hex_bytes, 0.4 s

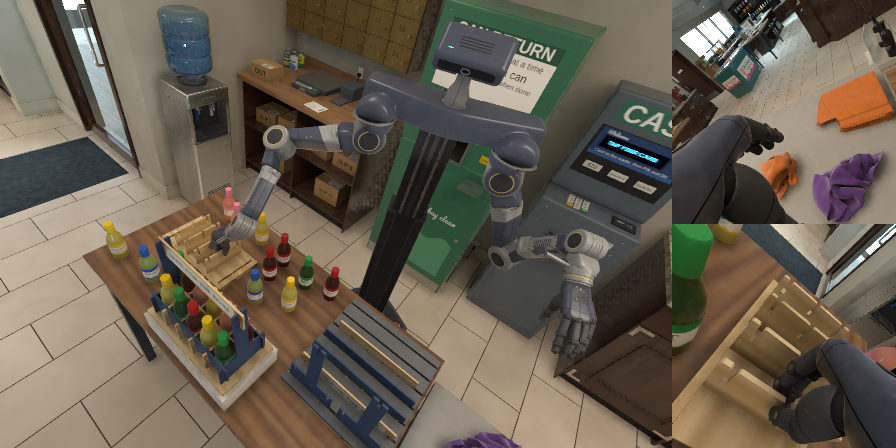R -276 955 813, 1 100 0, -78 1 62, 1, tips 15 39 124, 24 54 125, 7 54 125, -10 43 56, -22 42 51. L 649 666 412, -7 97 -23, 29 24 93, 96, tips 15 12 123, 21 -106 124, 4 -106 125, -13 -107 122, -28 -104 102. Base. Camera 1013, 11 67 73, 99 -15 0

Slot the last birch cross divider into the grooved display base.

7FF802739800800800E7F7F875D82480B87381480686D816800800800800800800800800800800800800000800800800800800800800800800800800800800800800800800800
